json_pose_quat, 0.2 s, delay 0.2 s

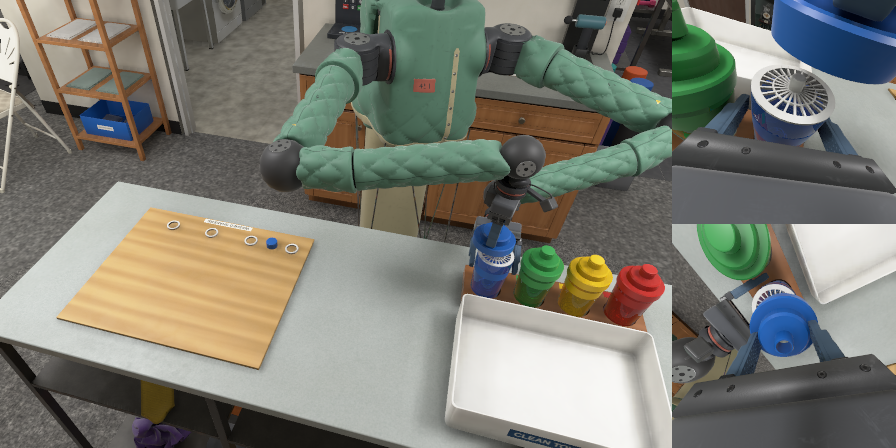R 720 -38 234, -1 -1 -100, 76 -65 0, 66. L 720 -18 117, 85 -40 -34, -42 -91 0, 92. Base. Camera 1441 -553 987, -73 14 -67, 18 98 1
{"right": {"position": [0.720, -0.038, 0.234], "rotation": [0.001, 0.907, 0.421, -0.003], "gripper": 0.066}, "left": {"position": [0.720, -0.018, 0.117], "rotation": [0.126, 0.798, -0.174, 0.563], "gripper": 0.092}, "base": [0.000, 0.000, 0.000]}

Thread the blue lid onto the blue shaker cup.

{"right": {"position": [0.726, -0.010, 0.218], "rotation": [0.001, 0.907, 0.421, -0.001], "gripper": 0.056}, "left": {"position": [0.720, -0.017, 0.117], "rotation": [0.125, 0.798, -0.175, 0.563]}}
